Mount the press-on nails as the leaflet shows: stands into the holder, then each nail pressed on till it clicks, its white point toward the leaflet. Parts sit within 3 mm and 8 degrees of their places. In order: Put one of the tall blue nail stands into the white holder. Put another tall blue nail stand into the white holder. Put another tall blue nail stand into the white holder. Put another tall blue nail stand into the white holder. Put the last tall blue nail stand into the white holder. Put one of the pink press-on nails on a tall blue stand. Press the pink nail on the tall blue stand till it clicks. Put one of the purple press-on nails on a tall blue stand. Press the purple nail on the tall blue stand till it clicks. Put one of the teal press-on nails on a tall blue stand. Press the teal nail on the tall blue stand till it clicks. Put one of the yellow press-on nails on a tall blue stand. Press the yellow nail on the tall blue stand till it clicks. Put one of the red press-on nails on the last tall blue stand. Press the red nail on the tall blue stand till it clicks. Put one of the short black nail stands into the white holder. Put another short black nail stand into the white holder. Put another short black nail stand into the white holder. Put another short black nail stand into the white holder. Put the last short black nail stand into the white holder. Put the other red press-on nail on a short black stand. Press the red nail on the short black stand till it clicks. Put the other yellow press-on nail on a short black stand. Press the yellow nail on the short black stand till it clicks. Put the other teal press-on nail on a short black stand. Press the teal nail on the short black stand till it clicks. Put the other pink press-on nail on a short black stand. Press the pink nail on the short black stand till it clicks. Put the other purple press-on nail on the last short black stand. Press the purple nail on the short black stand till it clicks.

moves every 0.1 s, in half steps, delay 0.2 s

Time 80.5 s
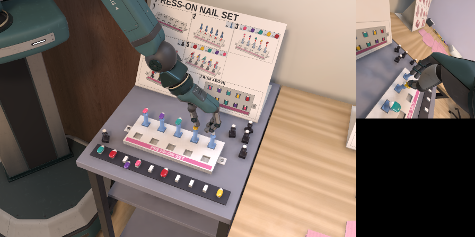C546 R521687430500600500594500467015t516532624i524563626m506563626e439568454

hold
R500506500t499493501i500504500m500504500
R500496497t499488500i500508499m500508499
R492488488498502499500t499487500i500507500
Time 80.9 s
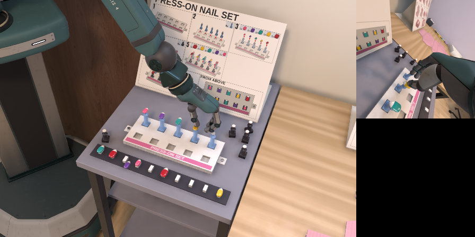C546 R521687430500600500594500467015t515532624i524563626m506563626e439568454

R478484477498506499500i500504500m500504500
R460498457500510500500t500499500
R445516437500514500500t501503500
R436528430500516500500
